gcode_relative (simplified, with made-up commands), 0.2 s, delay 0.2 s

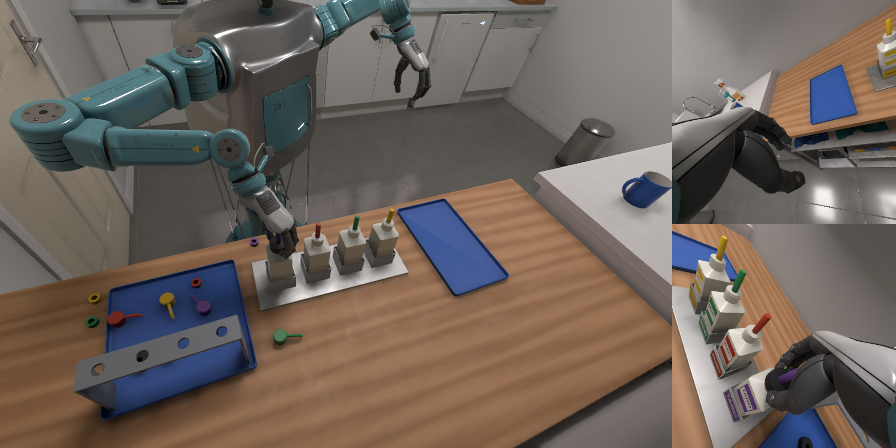R 418 -367 157, -1 0 -100, 99 -14 -1, 31, tips 15 24 124, 24 69 125, 6 70 125. L 401 238 278, 0 0 -100, -100 1 0, 46, tips 15 -16 124, 23 -77 125, 6 -77 126. Base. Camera 719 -676 710, -32 59 -75, 82 57 10

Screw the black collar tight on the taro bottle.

T1 G91 G1 X-0.2 Y-0.1 Z0.6 A-0.1 B-0.4 C-15.4 S16.2
T1 M100 (thumb) -1.4 -7.2 1.7
T1 M100 (index) 0.8 4.5 1.1
T1 M100 (middle) 0.4 3.1 1.0
T2 G91 G1 X0.0 Y0.0 Z0.0 A0.0 B0.0 C0.0 S45.2
